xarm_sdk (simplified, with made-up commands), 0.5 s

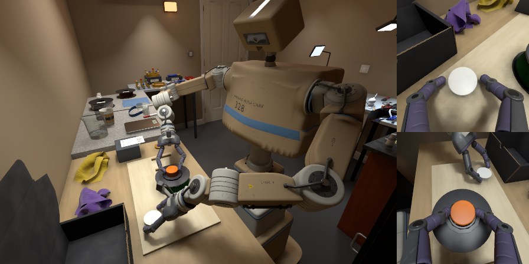R 440 -79 81, 26 65 -72, 93 -38 0, 42, tips 0 -30 146, 0 29 146. L 573 53 29, 47 -56 -68, -77 -64 0, 68, tips 0 42 146, 0 -42 147. Base. Camera 665 495 542, -47 -76 -45, -84 54 -3
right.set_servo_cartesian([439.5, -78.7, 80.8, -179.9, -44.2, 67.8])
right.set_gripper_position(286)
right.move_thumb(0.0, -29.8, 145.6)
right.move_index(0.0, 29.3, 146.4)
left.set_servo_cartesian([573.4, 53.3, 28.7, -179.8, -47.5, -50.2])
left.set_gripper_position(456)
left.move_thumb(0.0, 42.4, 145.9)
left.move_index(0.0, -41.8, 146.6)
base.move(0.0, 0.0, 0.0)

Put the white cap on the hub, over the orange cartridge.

right.set_servo_cartesian([439.8, -78.3, 76.7, -179.9, -44.2, 67.7])
right.set_gripper_position(321)
right.move_thumb(0.0, -33.3, 145.7)
right.move_index(0.0, 32.7, 146.6)
left.set_servo_cartesian([574.2, 53.3, 27.4, -179.7, -47.5, -50.2])
left.set_gripper_position(261)
left.move_thumb(0.0, 32.4, 146.0)
left.move_index(0.0, -32.2, 146.6)
base.move(0.2, 0.0, 0.0)
